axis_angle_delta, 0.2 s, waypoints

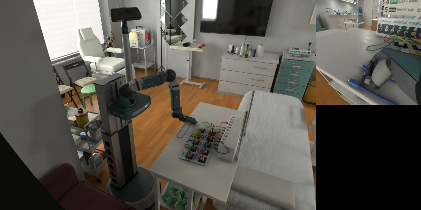R 384 466 846, -13 60 -79, 98 21 0, 2, tips 18 34 106, 18 58 106, 7 43 73. Base. Camera 1026 -962 1915, -51 71 -49, 82 57 -3

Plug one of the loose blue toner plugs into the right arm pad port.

position: -0.1 -0.1 -0.3; rotation: -0.34 0.91 -0.24 0.1; gripper: 0.0; thumb: 0.0 0.5 -0.2; index: 0.1 -0.4 -0.2; middle: 0.0 0.0 -0.3
base: 0.0 0.0 0.0
